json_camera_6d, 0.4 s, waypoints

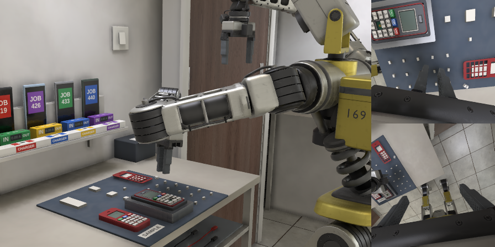R 167 -206 1362, -2 98 21, 73 -13 67, 110. L -66 133 1240, -8 99 9, -59 -13 80, 21. Base. Camera 466, 2 -98 -20
{"right": {"position": [0.167, -0.206, 1.362], "rotation": [-0.684, -0.165, 0.711, 0.729, -0.126, 0.673], "gripper": 0.110}, "left": {"position": [-0.066, 0.133, 1.240], "rotation": [-0.806, -0.011, -0.592, -0.586, -0.125, 0.800], "gripper": 0.021}, "base": [0.000, 0.000, 0.000]}

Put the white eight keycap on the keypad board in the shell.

{"right": {"position": [0.167, -0.206, 1.362], "rotation": [-0.684, -0.165, 0.711, 0.729, -0.125, 0.673], "gripper": 0.110}, "left": {"position": [-0.091, 0.136, 1.352], "rotation": [-0.931, 0.047, -0.361, -0.364, -0.189, 0.912], "gripper": 0.021}, "base": [0.000, 0.000, 0.000]}
